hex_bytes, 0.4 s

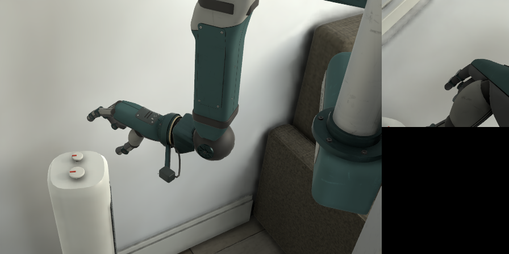R -143 642 731, -62 72 31, -64 -70 32, 49, tips 15 3 124, 15 90 126, 6 43 74. Camera 1531, 3 64 76, 100 -4 0

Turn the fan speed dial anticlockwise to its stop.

done
